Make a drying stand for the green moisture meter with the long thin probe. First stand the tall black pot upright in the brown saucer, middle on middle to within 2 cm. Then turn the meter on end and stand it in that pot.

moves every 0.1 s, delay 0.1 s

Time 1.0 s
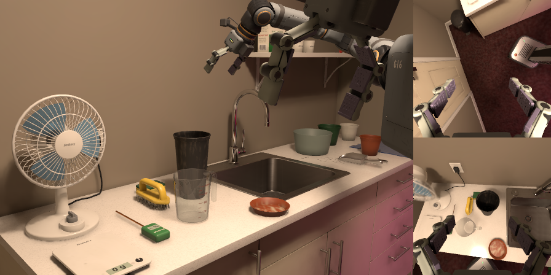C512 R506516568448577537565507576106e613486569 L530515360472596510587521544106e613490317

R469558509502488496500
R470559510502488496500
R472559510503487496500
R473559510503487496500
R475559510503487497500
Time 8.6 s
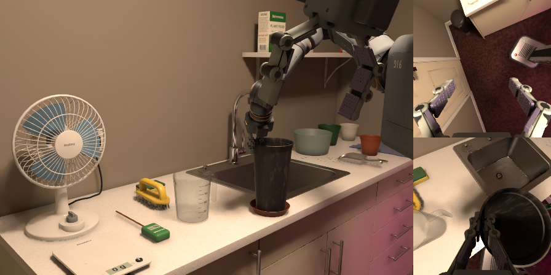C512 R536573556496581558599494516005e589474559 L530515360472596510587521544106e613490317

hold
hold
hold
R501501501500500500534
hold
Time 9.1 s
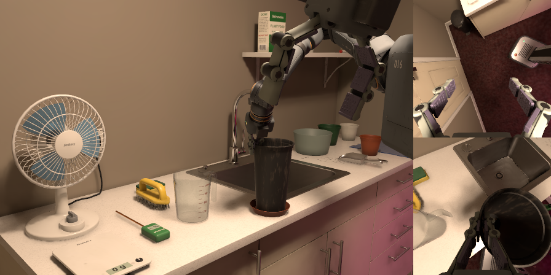C512 R536573556496581558599494516005e589474560 L530515360472596510587521544106e612490317

hold
hold
hold
hold
hold
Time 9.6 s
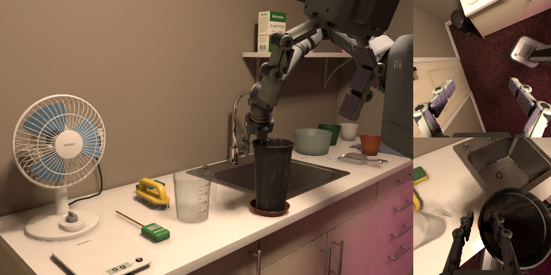C512 R536574556496581558599494516040e589474559 L530515360472596510587521544106e613490317

hold
R502494498
R502487496
R502477494
R502468491
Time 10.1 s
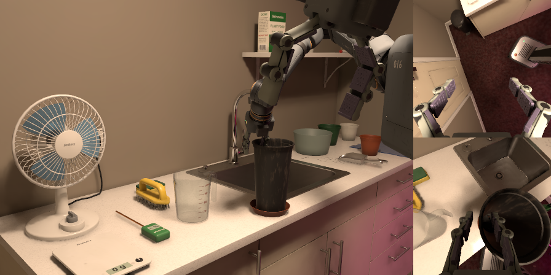C512 R536572556496581558599494516040e589474559 L530515360472596510587521544106e612490317

R501462489498498501507
R498460489496496502500
R492464492492494504515
R484472499489491505500
R475481505486489506516
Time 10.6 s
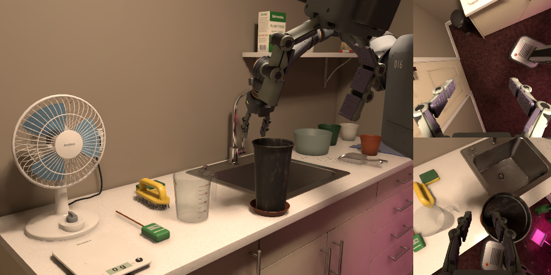C512 R535557551491584553598498520052e599472562 L530515359472596510587520544106e612490317

R468489509485488506500e519617528
R463495510485487506509e504606514
R458498510485487507500e490598499
R453498508486487507510e475596486 Le499502499
R448499506486487507500
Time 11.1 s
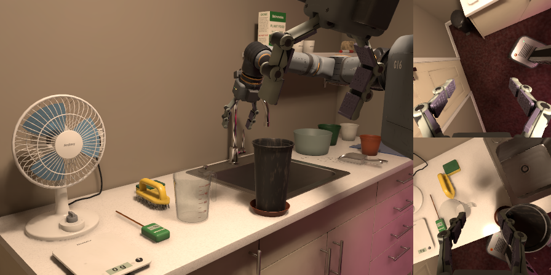C512 R520553555476592531593512536071e607511572 L530515360472596510587521544106e613489317

R443501503486487506510
R439504498487487504500
R437506493488488503500
R437508485490489501500
R441511477493490500500
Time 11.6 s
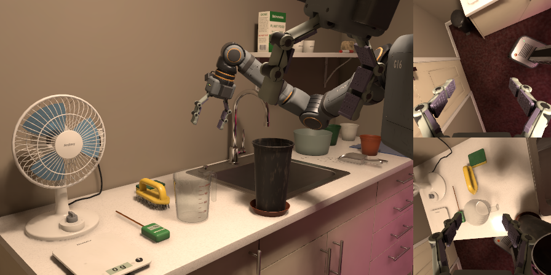C512 R496553555467594506584526548084e585544557 L530515360472596510587521544106e612490316

R448515467496491498500
R455519459499492498500
R463524452501493497500
R470527449502494496500
R477531447503495495500
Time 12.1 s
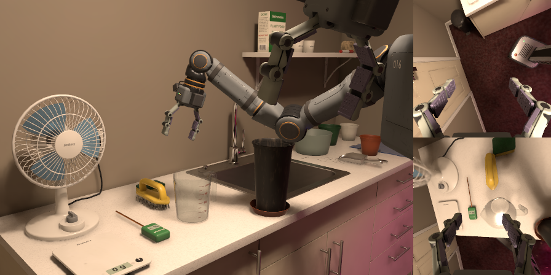C512 R476560540471596497578526557084e562548534 L530515360472596510587521544106e613490316

R481533448504495495500
R485536449505495495500
R489540451505495495500
R492544455505496495500
R496549459505496495500
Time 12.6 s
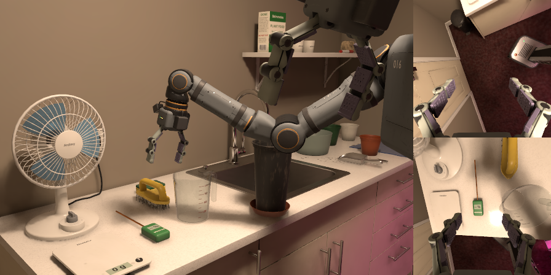C512 R468575519478598501576516563084e555552514 L530515359472596510587521544106e613490317

R498552465505497495500
R501555470505496496500
R502555474506496496500
R504553478506496497500
R504544483505497497500
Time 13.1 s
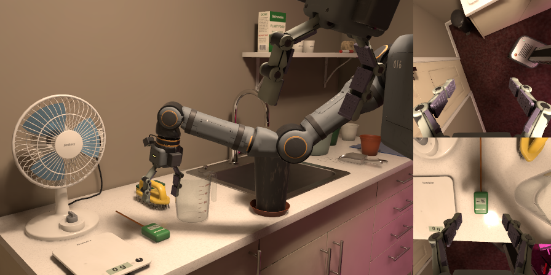C512 R468597505486599508573505568084e556556500 L530515359472596510587521544106e613490316

R504533489504498498500
R503519495
hold
hold
hold
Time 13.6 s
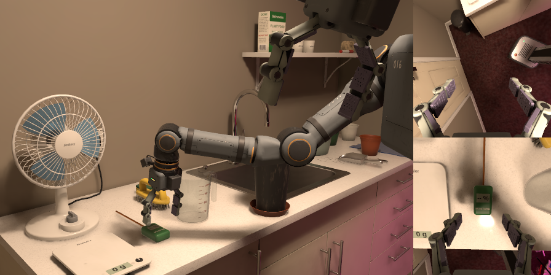C512 R468608501488599512572500570084e557557495 L530515359472596510587521544106e613490316

R502499501
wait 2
R501503502
R500509503
R500516503
R499521504
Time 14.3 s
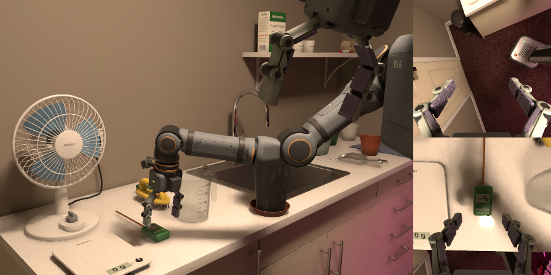C512 R468610502488599512572500570084e557557496 L530515359472596510587521544106e613490316

R500521503
R500519503
R500515502
R500513502
R501509502
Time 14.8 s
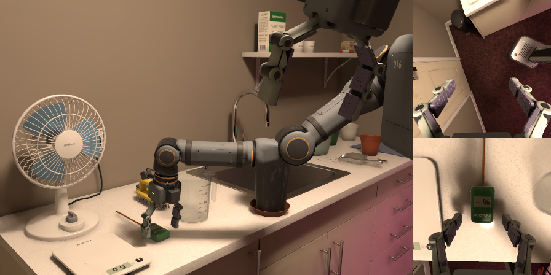C512 R468618503488599512572500570084e556556496 L530515359472596510587521544106e613490316

hold
hold
R501499501500500500460
R501499501500500500460
R501499501500500500460
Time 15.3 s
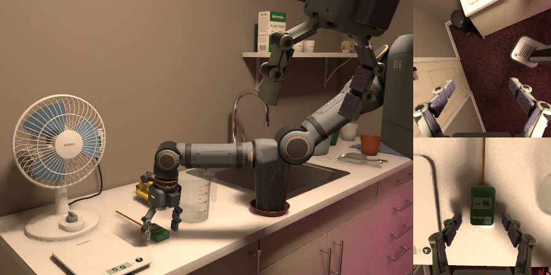C512 R467620503488599512572500570084e556556496 L530515359472596510587521544106e612490316

R502499501500500500460
R502499501500500500460
R502499501500500500460
R502499501500500500490
R502499501500500500490
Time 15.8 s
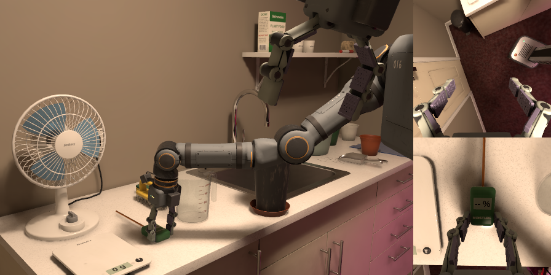C512 R467620503488599512572500570049e556555496 L530515359472596510587521544106e612490316

R501499501500500500490
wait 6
R502499501
hold
R502499502
hold
hold
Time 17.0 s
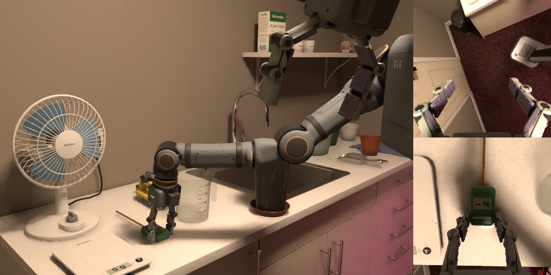C512 R467620503488599512572500570049e556555496 L530515359472596510587521544106e612490316

hold
R501498501 L503498501e499499500
R501493501e498491500 L503493501e499494500
R501485501e498483500 L503485501e499485500
R501474501e498476500 L502476500e505467503
R502467501e499473500 L503468500e510451507
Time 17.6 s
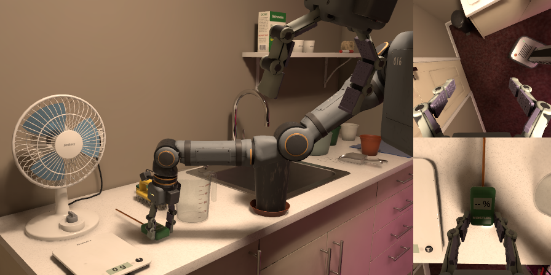C512 R467618503488599512572500570049e555554497 L530513359472596510587521544106e612489316

R502466501e499472500 L503467501e510448508
R502469501e499471500 L503469501e505460504
R502472501e498470500 L502472502e500470501
R501476500e497469500 L501477501e491488495
R501484500e497475500 L501485500e489500494
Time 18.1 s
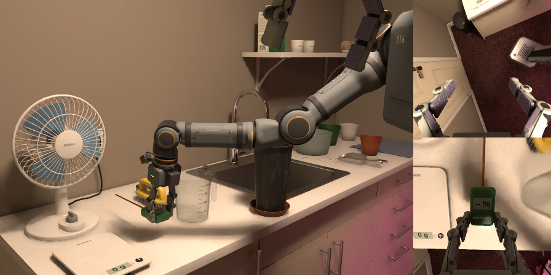C512 R467605503488599512572500570049e556543497 L530500360472596510587521544106e615472318

Le491505495
hold
hold
hold
R501491504498502499500
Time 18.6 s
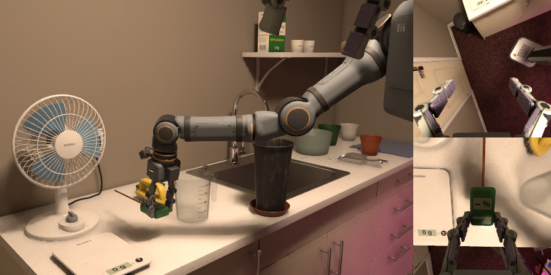C512 R467603503488599512572500570049e556537497 L530497359472596510587520544106e612473316

R499483506495506497500
R497472509491510496500
R496465511487513494500
R497459513484516494500
R498455515483517494500
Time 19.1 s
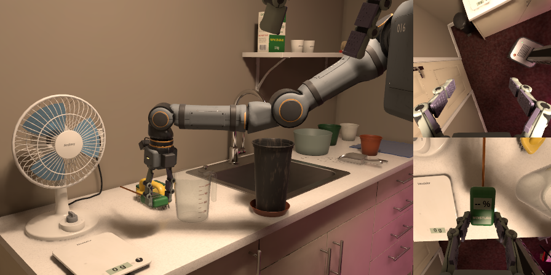C512 R466595506494600503579503561049e552533500 L530497359472596510587521544106e612472316

R500453516483517494500 L503499501
R502452516483517494500
R503452516483517495500
R505453516482517496500
R508454517482517497500
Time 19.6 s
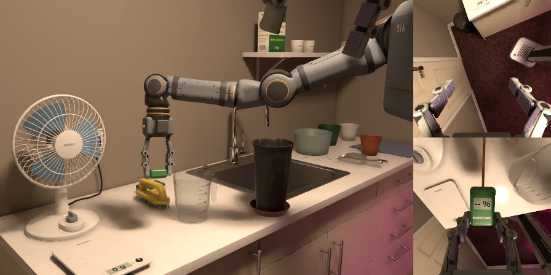C512 R465576512500598480592508538049e546521510 L530497359472596510587521544106e613472316

R510454518482516497500
R514455519481516498500
R516456519481516499500
R521457520481516499500
R524456521480516500500
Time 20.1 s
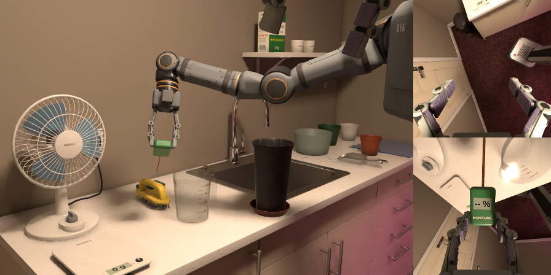C512 R469558519495590456598512513049e549519521 L530497360472596510587520544106e613472316

R530454521480516500500
R536451522480515500500
R542449520481512499500
R547448519481510497500
R549448517482507495500
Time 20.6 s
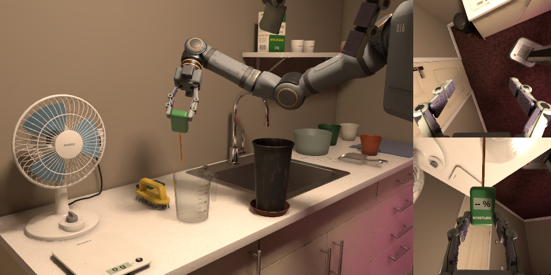C512 R481538528483575436599512488049e562525538 L530497360472596510587520544106e613472316

R551448515483505493500
R551449514484503491500
R552450513485502490500
R554451514485500489500
R556454514485499488500
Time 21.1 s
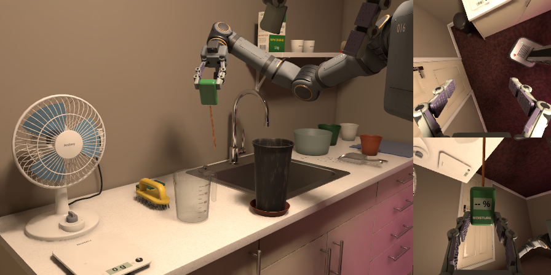C512 R502517534485561422598498480049e578521556 L530497360472596510587520544106e613472317

R558461516484498486500
R557471516485497484500
R548483515486497485500
R537493512489497488500
R522499507493498492500
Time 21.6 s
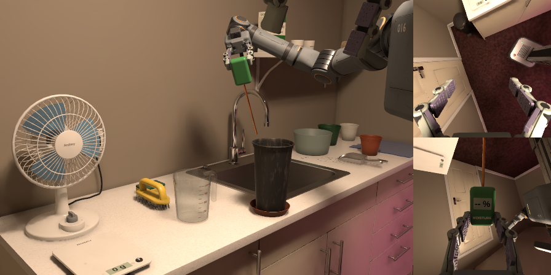C512 R523504541498545411596475485049e595509567 L530497360472596510587521544106e613472317

hold
hold
hold
hold
hold
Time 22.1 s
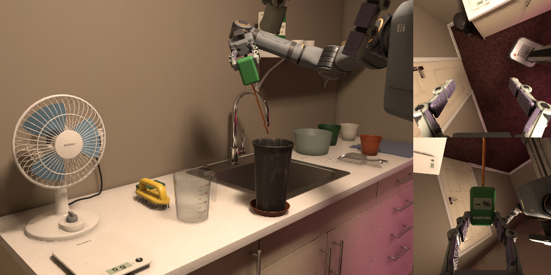C512 R526505542501541409594469487049e599505569 L530497360472596510587520544106e613471317

hold
hold
R503499498
R503499497
hold
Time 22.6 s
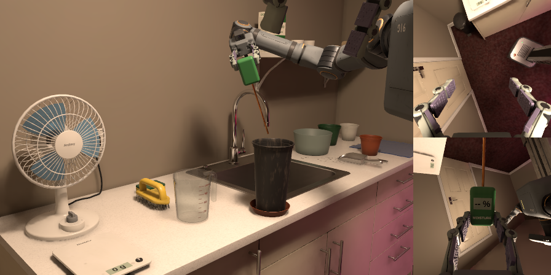C512 R527505542501541409594469487049e600505569 L530497360472596510587521544106e613472317

hold
R502499499
hold
hold
R503510502499499501500
R505523504498498502500
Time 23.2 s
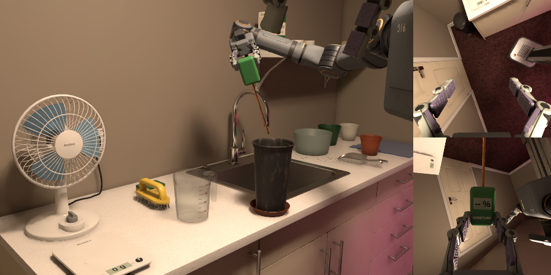C512 R527505542501541409594469487049e600505570 L530497360472596510587521544106e613472317

R509541508496498502500
R514553512495497502500
R520559519496497503500
R524561524497497506500
R529559524498496510500
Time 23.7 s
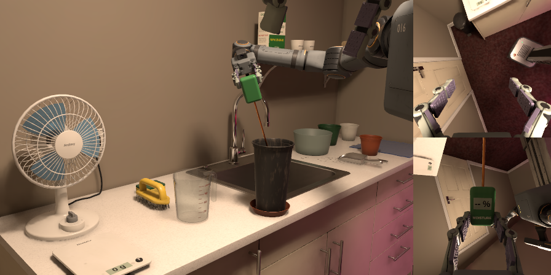C512 R530521546503536407595471492049e604506570 L530497360472596510587521544106e613472317

R533558520497494514500
R536556513496493517500
R536555506495493518500
R532553503498495515500
R526549502502497511500
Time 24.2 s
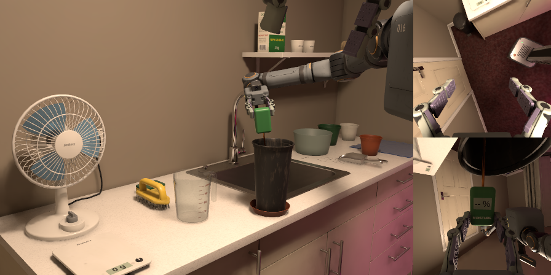C512 R542545554503530405599490500049e610508570 L530497360472596510587521544106e613472317

R520541500505500506500
R515534499505501502500
R511525498505502500500
R508518499504501500500
R505510499
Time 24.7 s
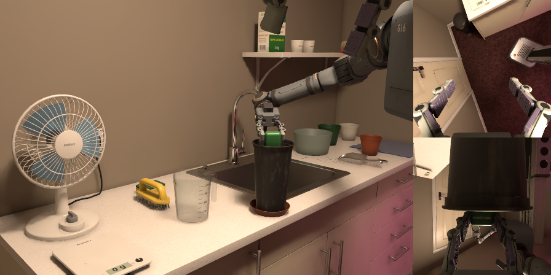C512 R550563554501534406600499501049e613511569 L530497360472596510587521544106e613471317

hold
hold
hold
hold
hold
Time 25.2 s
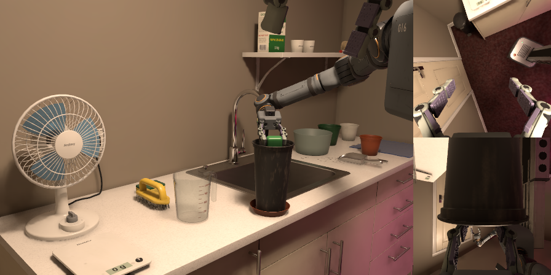C512 R551565554501536407600499501049e614511569 L530497359472596510587521544106e613471317

R501500500500500500519
hold
hold
hold
R502499499
hold
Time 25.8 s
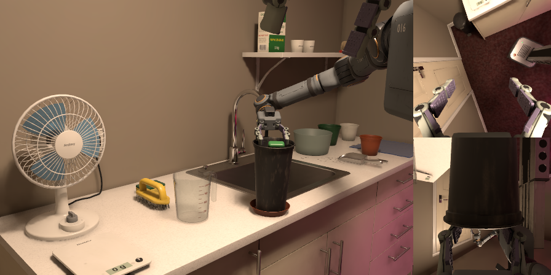C512 R551565554501536407600499501068e614511569 L530497360472596510587521544106e613471317

R502495503
R501489511
R501482523502502500500
R502479536505504500500
R503479547510506499500
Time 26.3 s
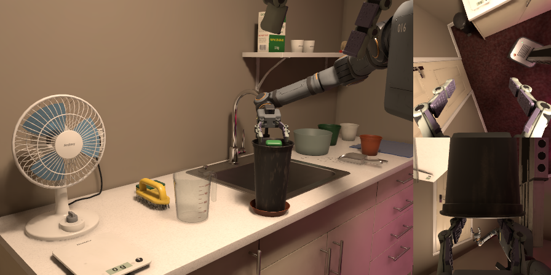C512 R551563557501536407600499500068e613510569 L530497360472596510587521544106e613471317

R504482557514509499500
R505486557516510498500
R505490550515509498500
R504493535511507498500
R502496519
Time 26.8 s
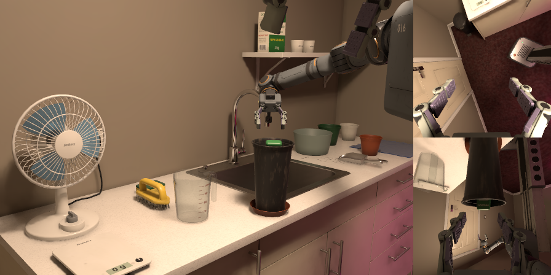C512 R552556579491552415599498489068e610501571 L530497360472596510587521544106e613472317

hold
hold
hold
hold
hold
hold
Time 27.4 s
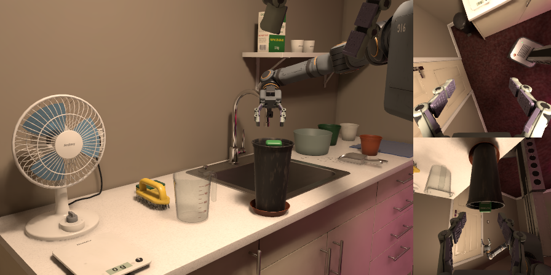C512 R552556584489556418599498485068e610502571 L530497360472596510587521544106e613471317

R501499499
R500499499
hold
hold
hold
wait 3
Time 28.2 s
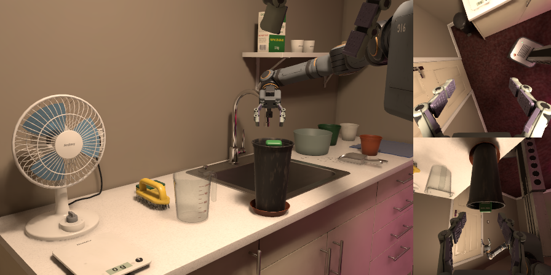C512 R552556584489556418599498485068e610503571 L530497360472596510587521544106e613471317

hold
hold
R501498498
hold
hold
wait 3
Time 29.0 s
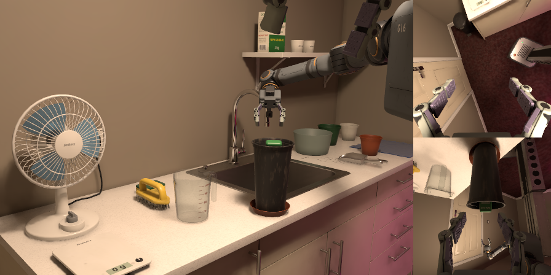C512 R552556584489556418599498485068e610502571 L530497360472596510587521544106e613471317

hold
hold
hold
hold
hold
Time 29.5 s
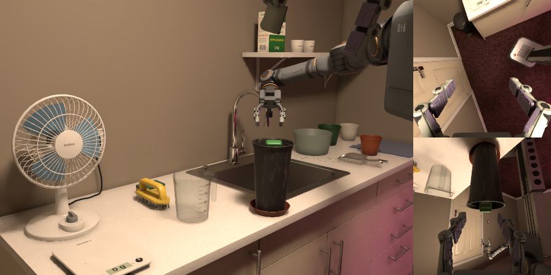C512 R552556584489556418599498485068e610502571 L530497360472596510587521544106e613471317

done
